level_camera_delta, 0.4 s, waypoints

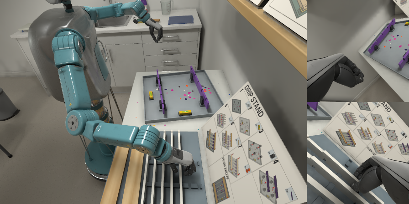R 50 632 348, -1 100 0, 100 1 -8, 19, tips 15 30 125, 21 63 125, 4 64 126. L -16 463 1164, 0 100 0, -99 0 14, 0, tips 14 -42 123, 21 -50 125, 4 -49 124. Base. Camera 675, -5 65 76, 100 8 0

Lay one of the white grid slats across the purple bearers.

R500500500500500500486t501509499i500492498m500496501 L500500500t502489496i499508497m500503499
